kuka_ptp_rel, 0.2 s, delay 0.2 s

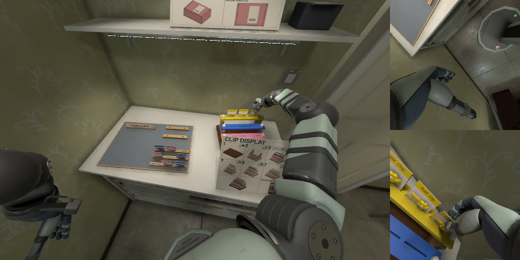R joints 120 59 15 51 18 -17 -48, 548 -667 194, 7 -6 -100, 88 -46 9, 14, tips 12 26 104, 20 53 105, 5 53 105, -8 34 55. L joints 162 23 41 133 70 -51 -32, 265 248 337, -71 44 -55, -62 0 79, 81, tips 13 10 103, 18 -89 104, 3 -90 105, -11 -90 102. Torso joints 825. Base. Head -26 47. Camera 126 -37 718, 61 -29 -73, -43 -90 0

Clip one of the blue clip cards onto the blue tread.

R: PTP_REL {A1 -0.47, A2 -0.19, A3 0.15, A4 -0.51, A5 -0.17, A6 -0.29, A7 0.19}
R: GRIP(13.8)
